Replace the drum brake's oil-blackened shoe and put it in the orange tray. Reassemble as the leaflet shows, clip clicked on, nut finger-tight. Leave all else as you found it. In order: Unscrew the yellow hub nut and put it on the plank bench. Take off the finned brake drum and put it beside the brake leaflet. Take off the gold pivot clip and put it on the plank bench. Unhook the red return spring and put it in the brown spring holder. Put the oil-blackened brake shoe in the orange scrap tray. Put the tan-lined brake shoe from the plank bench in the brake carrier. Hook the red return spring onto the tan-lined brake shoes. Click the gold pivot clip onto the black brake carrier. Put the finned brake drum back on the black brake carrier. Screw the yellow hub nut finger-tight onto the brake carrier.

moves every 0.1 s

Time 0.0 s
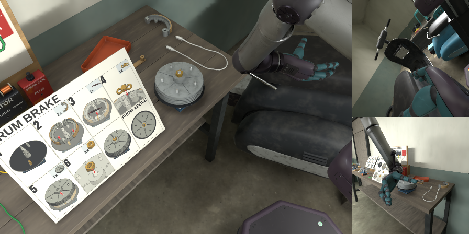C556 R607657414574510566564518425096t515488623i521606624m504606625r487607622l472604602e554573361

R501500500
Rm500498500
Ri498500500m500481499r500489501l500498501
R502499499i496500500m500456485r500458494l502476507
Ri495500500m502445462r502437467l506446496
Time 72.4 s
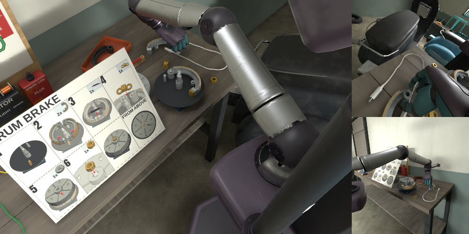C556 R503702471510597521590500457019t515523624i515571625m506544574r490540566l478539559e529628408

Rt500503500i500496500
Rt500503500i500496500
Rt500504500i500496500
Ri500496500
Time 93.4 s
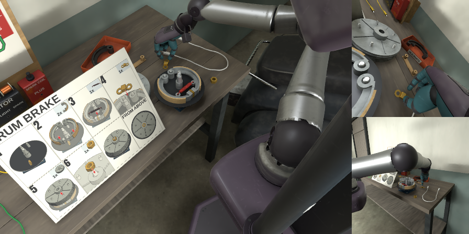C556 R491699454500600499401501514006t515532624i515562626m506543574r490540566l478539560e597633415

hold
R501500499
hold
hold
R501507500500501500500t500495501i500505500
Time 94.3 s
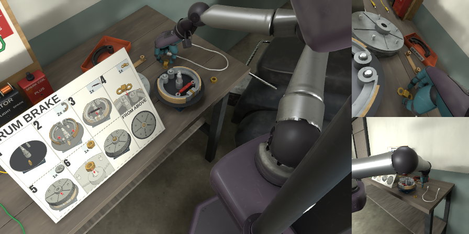C556 R491705455500600500401500514013t515527624i515567626m506544574r490540566l478539560e597636416

hold
R500501499
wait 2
R501501499499500500500t500505500i500495500
hold
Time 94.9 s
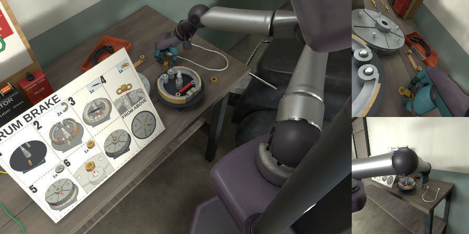C556 R491706455500600500401500514012t515527624i515566626m506544574r490540566l478539560e597636416

Rt500505500i500494500
R501501499t500504500i501492499
Rt500504500i501492499
R501501499501500499500t500504500i501493499
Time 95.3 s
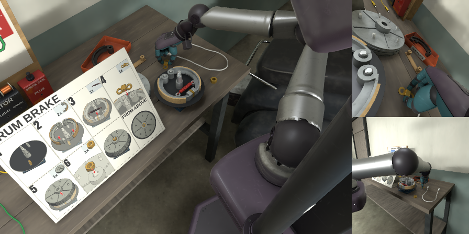C556 R491706455499600499401499514005t515532624i516561626m506543574r490540566l478539560e597637416

Rt500502499i500495499
R501500499t500507498i501492497m500500498r500500498l501501498
R501497499t501511496i502488495m500500497r500500497
R501492499500501500500m500500497l501501497e502498499
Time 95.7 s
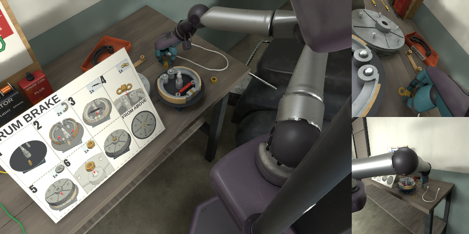C556 R491706455500600500401500514004t515533624i516559625m506544573r490540564l479540558e597636416

R501480497500506500500t501512496i502489496m500500497r500500497e503485496
R501468495500512500500i502489497m500500497r500500497l501500498e503470492
R502458488500518500500m500500497l500500498e503450485
R502455479500521500500m500500497r500500497l500500498e502438478
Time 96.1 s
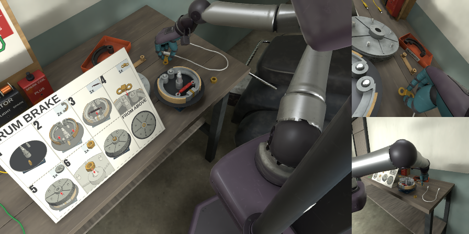C556 R492698453500600500403500525003t515533624i516559626m506544569r490540561l479540556e598628414

R503458468500523500500e499429470
R504465460500523500500t502511497m500500497r500501497l500501498e494426463
R505474453500523500500e487425457
R505483451500523500500m500500497r500501498l500501498e480429453
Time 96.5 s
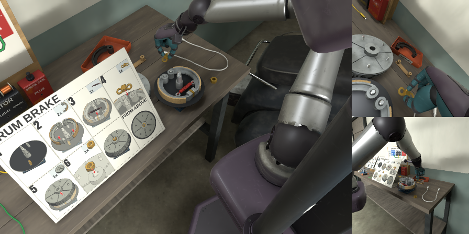C556 R492685442500600500413500549003t515533624i516559626m506544566r490541558l478541553e596604402

R505493454500521500500e475438455
R505501460499517500500
R504507473499512500500m500501498r500501499l500501499
R503509484499508500500
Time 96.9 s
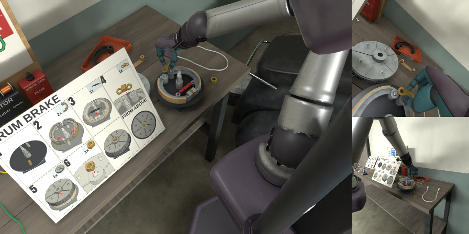C556 R494684428500600500425500566003t515533624i516559626m506544564r490541557l478541552e588586389

R501507493
hold
hold
R501500499
hold
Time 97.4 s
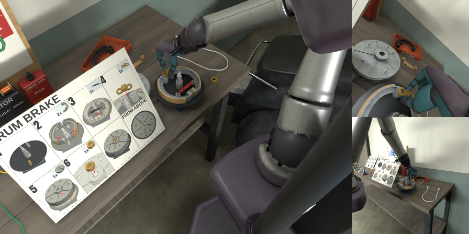C556 R494686427500600500427501569004t515533624i516559626m506545563r490542556l478542551e586584388

hold
R501501500502502502500
R501503500503504503500
R501504500504504503500
R501505500
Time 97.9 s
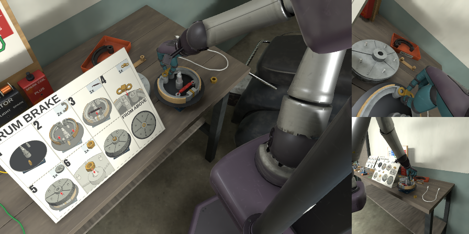C556 R494687427498600502430497571004t515533624i516559626m506545563r490542556l478542551e583583386

R501505500
R501505499
R501506500
R501505500
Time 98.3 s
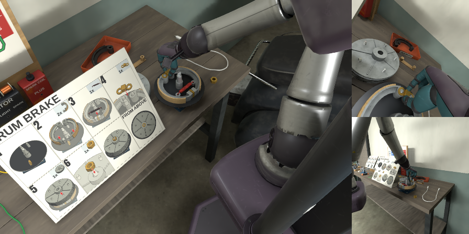C556 R494689427497600503430496571004t516533624i516559626m506545562r490542556l478542551e582583387

hold
hold
hold
R501500500
R501498500
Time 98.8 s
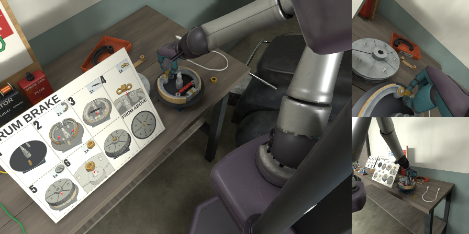C556 R494689427497600503430496571004t516533624i516559626m506545562r490542556l478542551e582583387

R501497500
hold
hold
R501498500
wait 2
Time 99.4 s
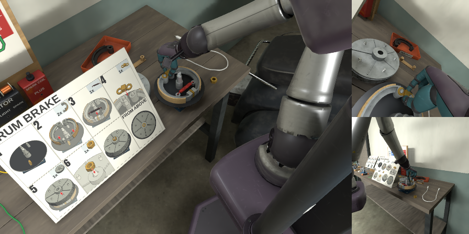C556 R494689427498600503430496572004t516533624i516559626m506545562r490542556l478542551e582583386

R500498501500501501500t501506498i501494498
Rt499500500i500499500
Rt500498500i500502500
R500498501500500500500t500497500i499505500
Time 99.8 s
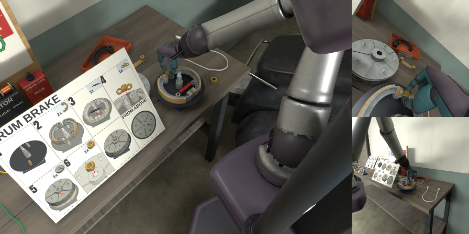C556 R494688427497600503431495572008t516529625i516559626m506545562r490542556l478542551e582583387

R500493500t500491500i499513500m500500502r500499502l500499501
R499488499499499500500t499477499i499523500m500497504l501497503
R493485497496494503500i499521500m500500505r500499506l500499503
R485486495492489506500t500487500m500500506r500499504l501499505
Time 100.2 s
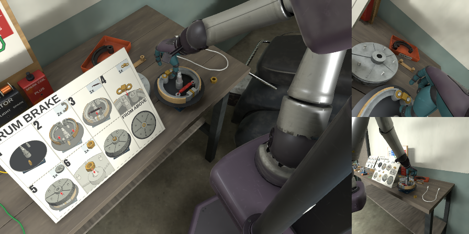C556 R492685427496600501429496570039t515509624i515582626m506544567r490541560l478540554e583582385

R477489494489485509500t500497500m500500506
R473492493487484510500m500500506r500500502l501499504
R472494493486484509500m500500504
R471497493486483509500r500500502l500500502
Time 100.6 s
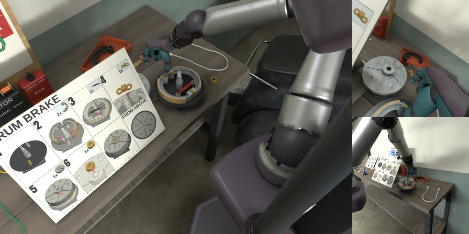C556 R483682425487598485418498557041t515508624i515585626m506544574r491540563l479539559e593596398

R470499492486483508500r500500502l500500501
R470501492485483507500
R470502492485483506500r500500502
R470504492484483506500
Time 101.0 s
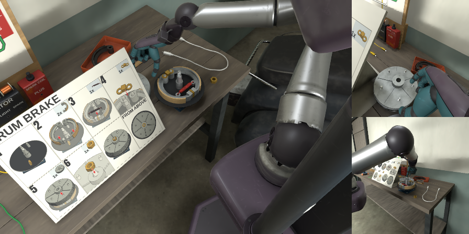C556 R473683422484593466408499540041t515508624i515585626m506544574r491540566l479539559e594619412

R469506492484484505500e473565526
R469508493484484504500
R471511493484484503500
R474514493485485503500
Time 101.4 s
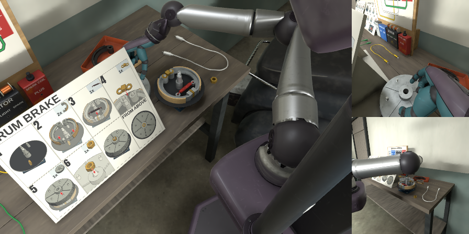C556 R462685419488584447403500522041t515508624i515585626m506544574r491540566l479539559e584639420

R480515495487487502500
R487514496490490501500
R494510498494494501500
hold
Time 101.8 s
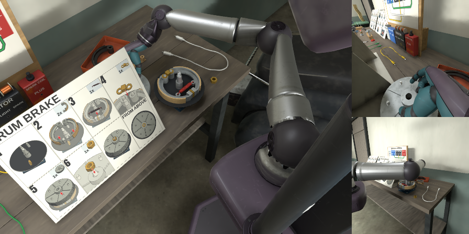C556 R458689418493577437401500511041t515508624i515585626m506544574r491540566l479539559e574650422

hold
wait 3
R501499500
R502499500
hold
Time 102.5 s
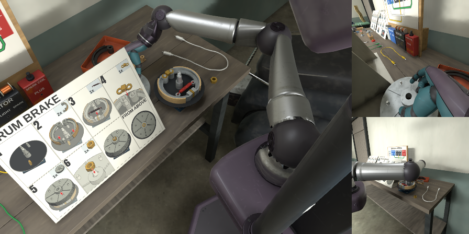C556 R458690418492577437401499511041t515508624i515585626m506544574r491540566l479539559e574650422

hold
hold
R500505500t500505500i500496500
R500511500
R500515500499500499500t500505500i500496500
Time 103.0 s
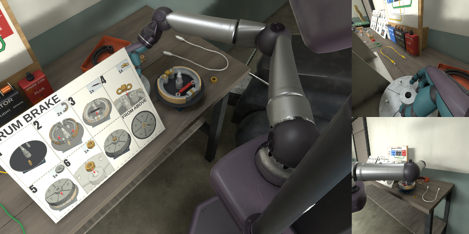C556 R458692418492577436401499511035t515512624i515582626m506544574r491540566l479539559e574651422

R500514499t499504500i500496500
R501509499i500495500
R501505499500500500500t500503500i500495500
Rt500504500i500494500
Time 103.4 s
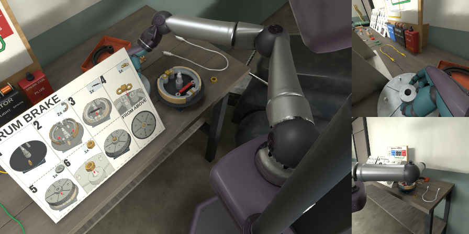C556 R458695418493576436401500511029t515516624i515576626m506544574r491540566l479539559e573653422

Ri500494500
Rt500504500i500499500
Rt500504500
Rt501505499i501491498
Rt501516497i502479495m500500498r499500498l500500498
Rt502527493i504469490m500500497r500500497
Rt503530491i505467489m500500497l501500497
Rt503531491m500500497r500500497
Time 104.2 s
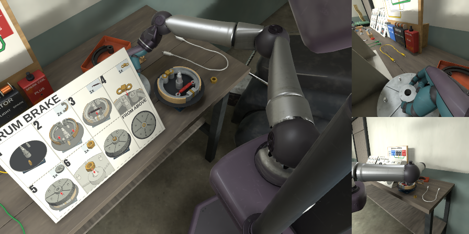C556 R458695418493576436401500511023t515520624i515572625m507544571r490540563l479539557e573653422

R501497500m500500497r500500497l501501498
R501490500m500500497l500500498
R501482500m500500497r500500497l500500498
R501469499e500488500
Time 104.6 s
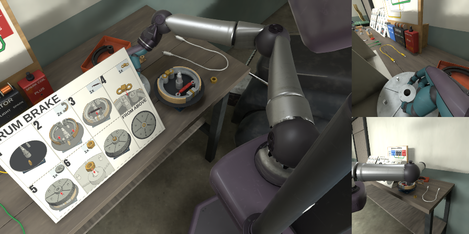C556 R458694418493576436401501511023t512520624i519572626m507544568r490540560l479540555e573652422

R502459500500501501500t507531491m500500497r500501497l500501498e501484500
R506448503500507501500
R514443508500514500500t510531491m500500497l500501498
R527443515500520500500t509532490m500501498r499501498
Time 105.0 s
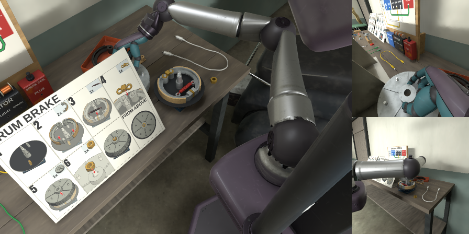C556 R459679419489577437402500517023t513520624i520571626m507544564r491541558l479541552e577644421

R539448520500523500500e555461486
R551458521500524501500e565467480
R559468517500524500500t508532490r500502499l500501499e571470473
R566479509500524500500
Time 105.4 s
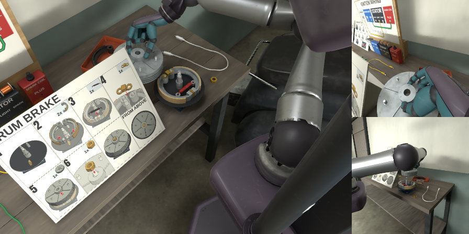C556 R473664426472577442410500543023t514520624i520572626m507545563r490542556l478541551e597631415

R569488499500524500500
R566498489500523500500
R560506482500521500500
R548513479499518500500
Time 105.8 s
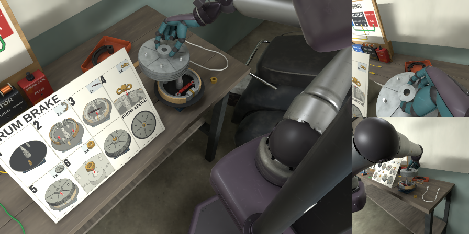C556 R495662424458577452425499566024t517520624i519572626m507545563r490543556l478542551e621621398

R537518480499516500500e533482459
R523518486499512500500e520484471
R513516491500508500500t507532490e509488483
R506510496500505500500e503491491
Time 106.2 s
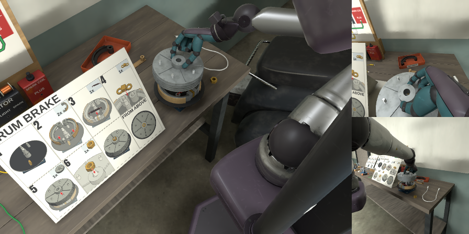C556 R504669419450576459436500577024t517520624i519572626m507545563r490543556l478542551e629615386

R503505497500502500500
hold
R501498499
hold
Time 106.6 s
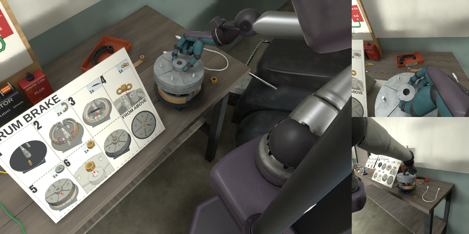C556 R505670418450576460438500578024t520519625i519572626m507545563r490543556l478542551e630614386

hold
hold
hold
R500498499
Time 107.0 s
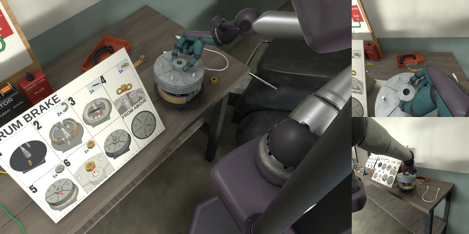C556 R505670418450576460437500578024t520519625i519572626m507545563r490543556l478542551e629614386

hold
hold
R500504499502500498500
R500510499504500496500
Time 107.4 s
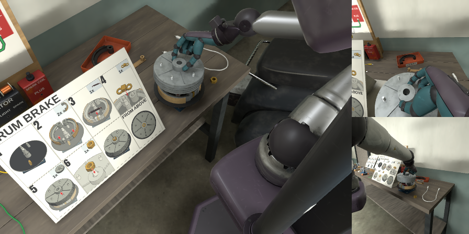C556 R504670418450577460437500578024t520519625i519572626m507545563r490543556l478542551e629614386

R500517499504500496500
R500520499
R501523500
R501524500
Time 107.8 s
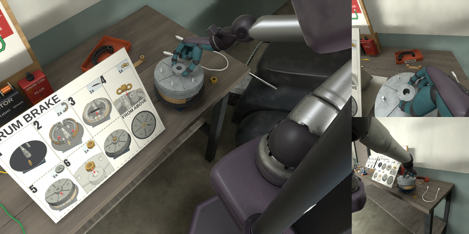C556 R504677418453580462437500578024t520519625i519572626m507545563r490543556l478542551e626611387

R501522499
R500518499
R500510498t502532490
hold
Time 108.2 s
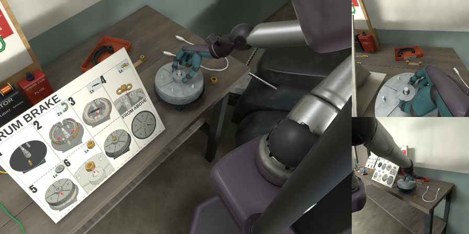C556 R504684418453580462437500578024t520519625i519572626m507545563r490543556l478542551e625612389

hold
hold
R500500499t501517497i499483496
R500500499500500501500t500499500i500499500
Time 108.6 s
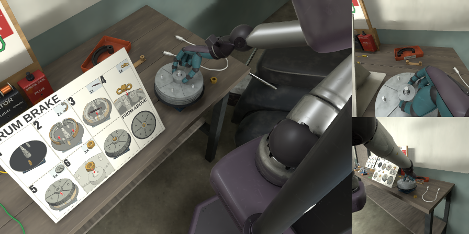C556 R504684418453580463437500578024t519519625i518572626m507545563r490543556l478542551e625612389

Rt500498500i500502500
R501499499500500500500t500496500i501504500
R501492499t499493500i500508500m500499503r500499502l500499501
R502484500501500498500t497494500i498508500m500499506r500496504l501497503
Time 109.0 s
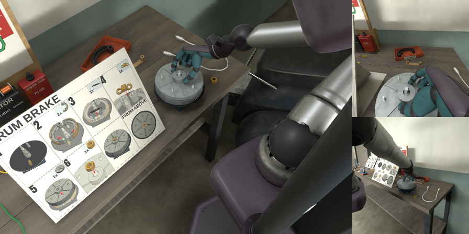C556 R505683418453580462437500578033t519513625i519578626m507544565r490542557l478541551e625612389

R512478505505498495500t497498500i497504500r500499505l500499504e508493487
R524477511509496490500t497501500m500500506r500499503l500499503e511491481
R538484518512494486500m500500505r500501505l500501504e515494478
R546494522514494484500i499499500m500500504l501499504e514494478
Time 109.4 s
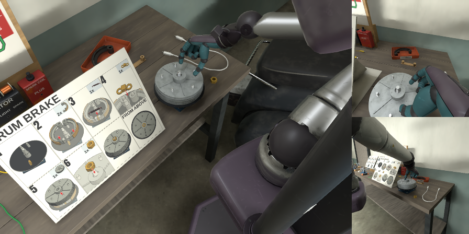C556 R513677423463588469434499575034t516513625i516581626m507544572r490541563l478540556e628609384

R549508523516494483500m500500503l501499504e512496481
R547519522517493483500r500500502e508494484
R541531519517493483500e501490490
R534538515516494484500r500499501e492485495
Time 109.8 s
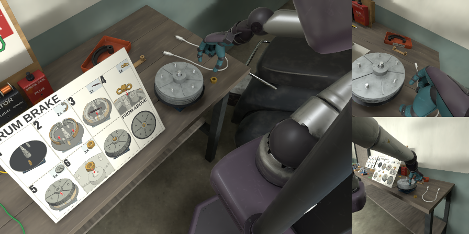C556 R529685430483597484429499570034t515513625i515580626m507544574r490541565l479539559e631608378

R524541510515494486500r500499501
R515540505513495488500
R507533502510496491500
R503525500508497493500
